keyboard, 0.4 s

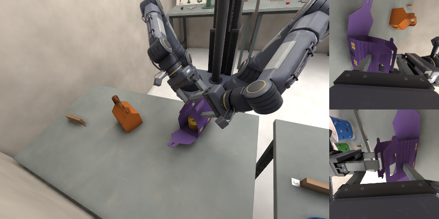R 56 412 430, 51 75 -41, -59 66 47, 110. L 61 418 392, -63 58 52, -45 -82 36, 74. Base. Camera 570, -12 72 68, 99 16 0

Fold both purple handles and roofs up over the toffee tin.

R> d4 f12 s2 i8 j9 x30 L> a1 w1
